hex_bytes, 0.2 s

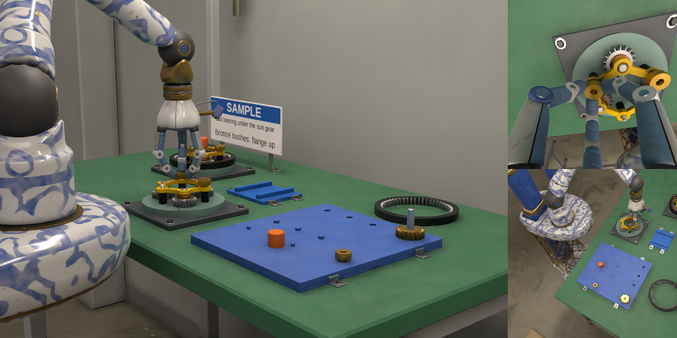R -153 327 1445, 1 100 0, -3 0 -100, 20, tips 0 -17 146, 18 11 146, -14 8 146. Base. Camera 1223, 0 22 98, 100 0 0

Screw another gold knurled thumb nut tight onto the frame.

80080080081A7FA914F6D8008217ED7D17E47E482B7E87DF800800800
